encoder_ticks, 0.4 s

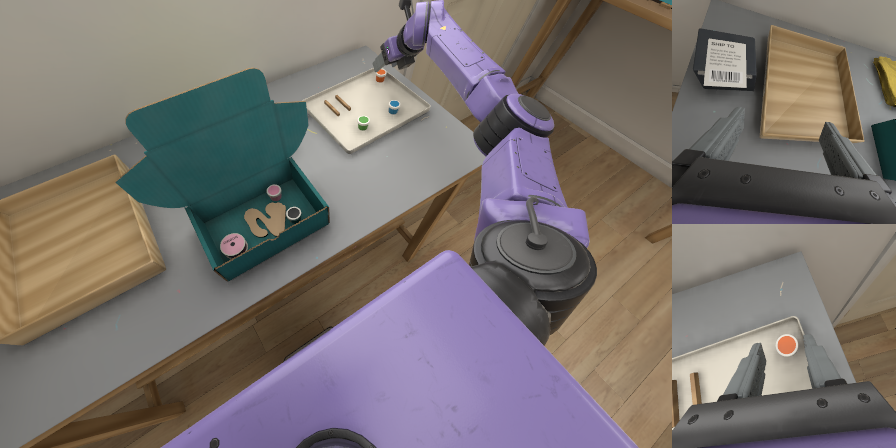R joints 69 58 121 48 60 62 -23, 692 -597 68, 63 -8 -77, -13 -99 0, 49. L joints 55 123 124 131 100 39 -3, 443 418 177, 71 -20 -68, -12 -98 16, 94. Torso joints 657. Base. Camera 104 -36 554, 40 -26 -88, -55 -84 0
2833,2704,3429,2597,2736,2753,1784,49,2677,3451,3456,3543,3191,2493,2011,94,657,0,0,2048

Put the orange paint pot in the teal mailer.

2849,2614,3432,2447,2759,2712,1718,49,2677,3451,3456,3543,3191,2493,2011,94,657,0,0,2048
